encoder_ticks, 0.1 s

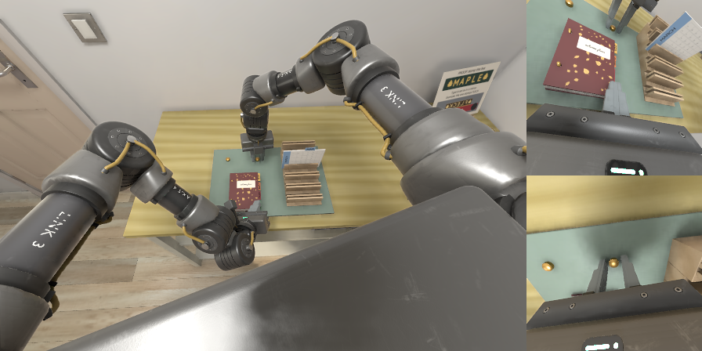R joints 90 12 -127 75 -54 9 -14, 580 -171 821, 0 0 -100, -19 -98 0, 25. L joints 78 -15 -142 113 -9 -85 160, 384 -101 842, 69 -49 -53, -40 -87 29, 0. Torso joints 772. Base. Head -20 57. Camera 115 -24 1455, 51 -19 -84, -34 -94 0
3067,2187,604,2899,1436,2148,1892,25,2939,1881,433,3334,1950,1078,3869,0,772,0,0,2048,1819,2701

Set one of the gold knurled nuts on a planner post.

3067,2186,603,2894,1436,2151,1890,0,2936,1885,435,3331,1948,1087,3865,0,772,0,0,2048,1819,2701
